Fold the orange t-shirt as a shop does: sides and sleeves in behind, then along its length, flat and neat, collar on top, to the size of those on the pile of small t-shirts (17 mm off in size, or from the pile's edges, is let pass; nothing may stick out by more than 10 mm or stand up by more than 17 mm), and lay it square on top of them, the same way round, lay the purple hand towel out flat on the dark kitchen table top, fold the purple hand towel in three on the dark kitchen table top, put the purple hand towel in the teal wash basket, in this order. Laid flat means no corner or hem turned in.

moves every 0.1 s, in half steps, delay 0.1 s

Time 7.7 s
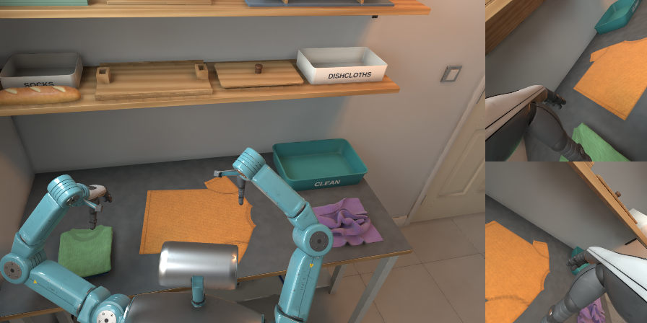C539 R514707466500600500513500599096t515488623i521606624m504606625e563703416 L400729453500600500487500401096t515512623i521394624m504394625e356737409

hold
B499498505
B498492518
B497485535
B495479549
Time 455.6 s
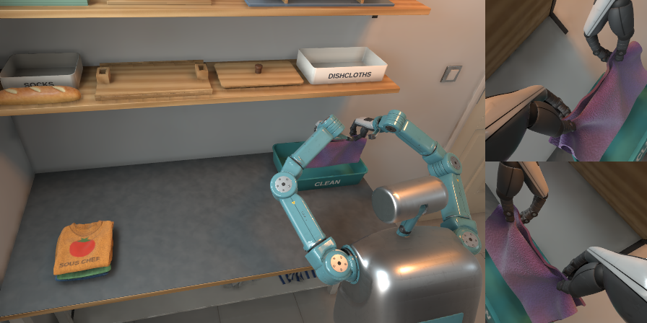C539 R636722567496598520454480587002t517544624i521562626m504561624e710717518 L594722557495598520499520402003t516459625i522441626m504441626e550716479

R498512501 L498510501
R496522501 L496522501
R497528503 L495530504
R497528503 L497530503
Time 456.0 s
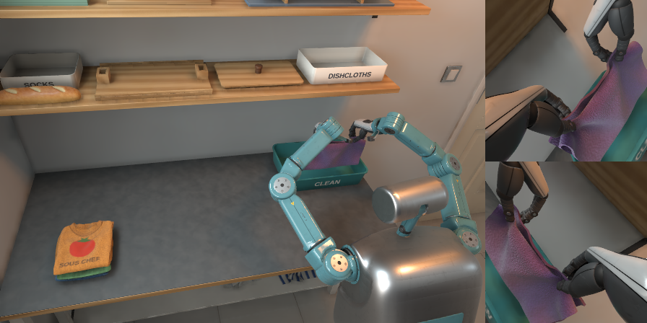C539 R636725567496598520454480587002t517545624i521562626m504561624e710718519 L593725557495598519499519402003t516459625i522441626m504441626e549718479

R497530503 L497530503502502499500
R497532503501502502500 L495532504
R496534501 L495534504
R496536501 L497534503
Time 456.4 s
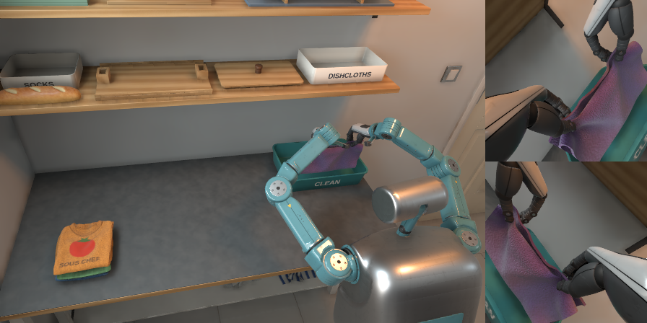C539 R635732568495598521455480587002t517545624i521562626m504561624e711722520 L592732558496598520498520402003t516459625i522441626m504441626e547722479

R497536503 L497536503
R497538503 L497538503
R496538501 L497538503
R497538503 L497538503
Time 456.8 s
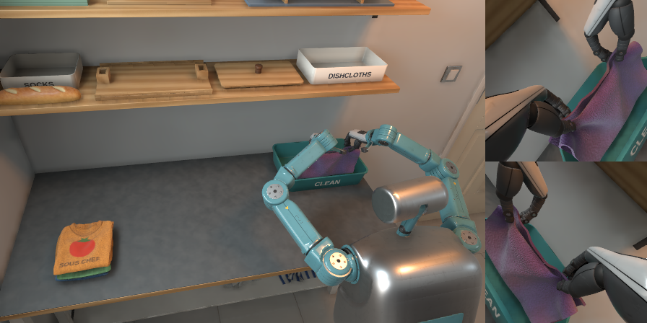C539 R634740569495598521455479587002t517545624i521562626m504561624e713726521 L592740559495598520498520402003t516459625i522441626m504441626e544727479

R496538506e505514502 L496538506e490516497
R497538510 L495538510e493516498
R497536516503500501500 L495536517503500501500e496518500
R495534521 L495536521
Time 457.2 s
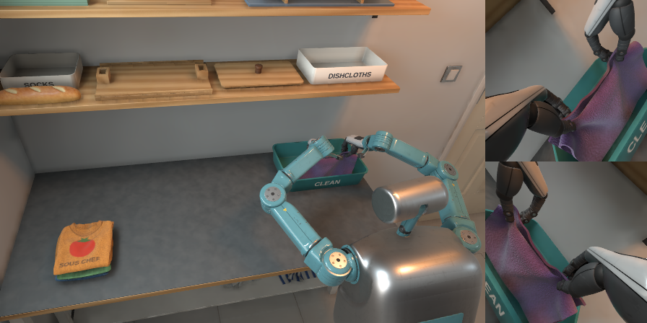C539 R633748570495598521455479587002t517545624i521562626m504561624e714730522 L591748560495598520498520402003t516459625i522441626m504441626e543731479

R495530527 L495530527503500501500
R493526532502500499500 L495526532504500500500
R492524535504500500500 L492522535
R492522535 L492522535
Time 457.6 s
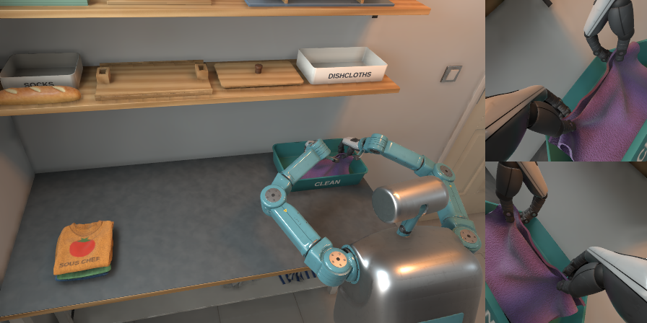C539 R632754576495597522455478587002t517545624i521562626m504561624e713734523 L590754567495597523498523403003t516459625i522441626m504441626e543734480

R493522534504500500500 L492522535503500501500
R493524532 L493524532504500500500
R493524532504500500500 L493526532504500500500
R493526532505500502500 L495526532504500500500
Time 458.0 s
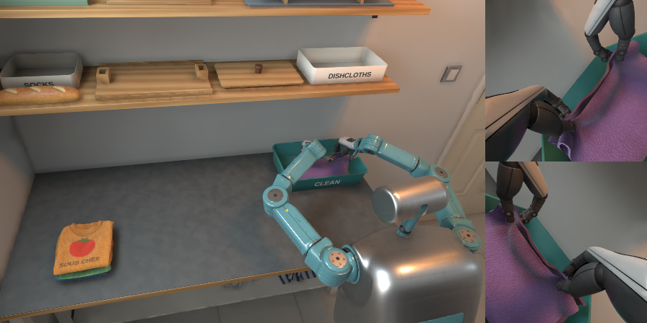C539 R630759584495597525455476586002t517545624i521562626m504561624e710737523 L588759574494597524498524403003t516459625i522441626m504441626e546737482

R494526530 L494524530504500500500
R493526528504500500500 L493526528504500500500
R493526526504500500500 L493526526504500500500
R494526525504500500500 L495526527505500502500
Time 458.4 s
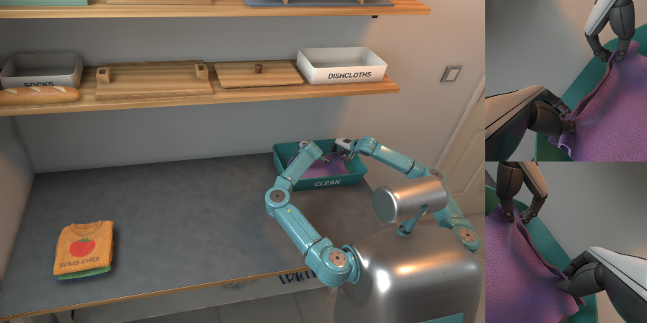C539 R628766591494596528456473585002t517545624i521563626m504561624e706741524 L586766581494596527498527404003t516459625i522441626m504441626e549742484

R494524525 L494524525
R494524525503500501500 L494524524504500500500e509506507
R496524523504500500500 L494524524
R495524521 L496524523
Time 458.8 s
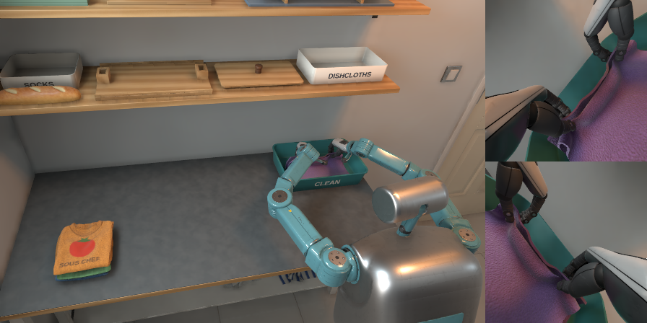C539 R627771597494595530456471585002t517545624i521563626m504561625e703744524 L585771587493595530497530405003t516458625i522440626m504441626e552744486

R495522521503500501500 L497522520503500501500
R497522520503500501500 L496522518
R496522518 L496522518503500501500
R497518516503500501500e489502500 L495518517
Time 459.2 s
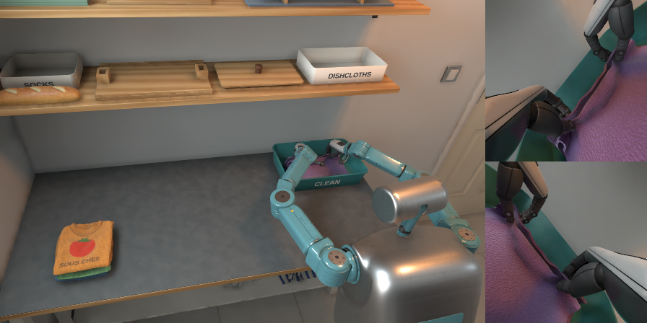C539 R626775600493595531456469584002t517545624i521563626m504561625e701746524 L584775590492595531497531405003t516458625i522440626m504441626e554746487

R499512509 L497512510502500499500
hold
hold
hold
